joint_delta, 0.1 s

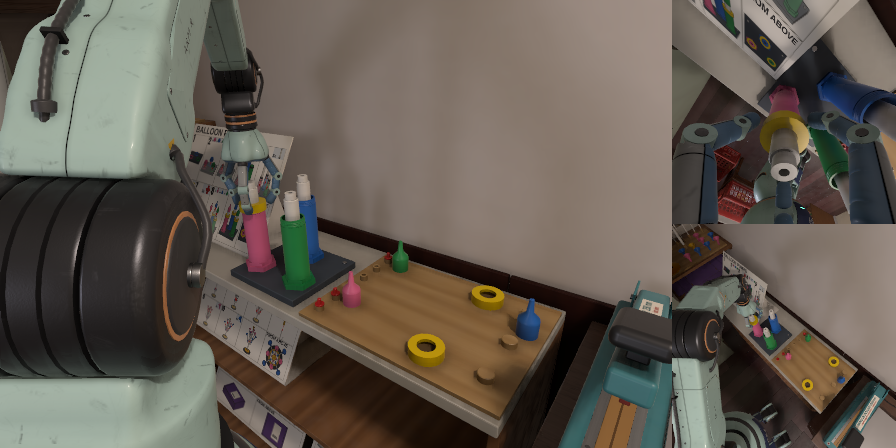R joints -58 37 84 -7 55 127, 292 485 166, -1 0 -100, 42 -91 0, 61, tips 0 -39 146, 33 19 146, -34 19 146. Torso joints 284. Base. Camera -22 -268 448, 52 75 -40, 81 -59 -5

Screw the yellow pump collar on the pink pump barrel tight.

R499501499499502231501t500500501i500500500m500500500 B500500500
